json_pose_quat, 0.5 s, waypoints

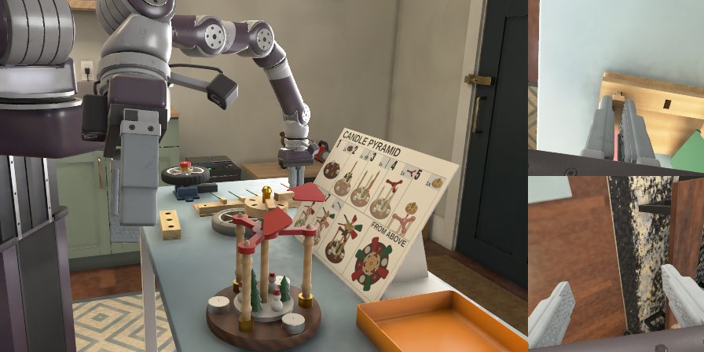R 323 -437 305, 15 -47 -87, 49 -73 48, 94. L 364 580 49, 4 -6 -100, -87 -49 0, 11. Base. Camera 512 -824 459, -17 95 -26, 98 18 2
{"right": {"position": [0.323, -0.437, 0.305], "rotation": [0.256, 0.930, 0.263, 0.008], "gripper": 0.094}, "left": {"position": [0.364, 0.580, 0.049], "rotation": [0.017, 0.863, -0.503, 0.032], "gripper": 0.011}, "base": [0.000, 0.000, 0.000]}

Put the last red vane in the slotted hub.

{"right": {"rotation": [0.255, 0.930, 0.263, 0.009]}, "left": {"position": [0.365, 0.539, 0.194], "rotation": [0.002, 0.770, -0.638, -0.001], "gripper": 0.000}, "base": [0.000, 0.000, -0.001]}
